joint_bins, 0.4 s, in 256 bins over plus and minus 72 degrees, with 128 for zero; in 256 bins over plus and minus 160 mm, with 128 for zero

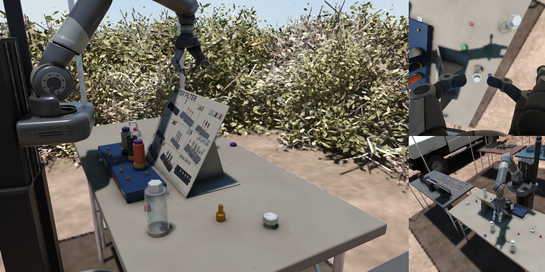R joints -17 30 23 79 -37 88 -15, 566 333 338, 0 0 -100, 86 51 0, 40, tips 0 -33 158, 30 124 157, 0 31 160, -30 123 159. Torso joints 854. Base. Camera 319 -1140 518, 20 93 -31, 98 -22 -2

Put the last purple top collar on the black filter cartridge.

132 138 124 115 125 131 118 68 128 128 128 128 128 128 128 128 128 128 128 128 128 128 128 128
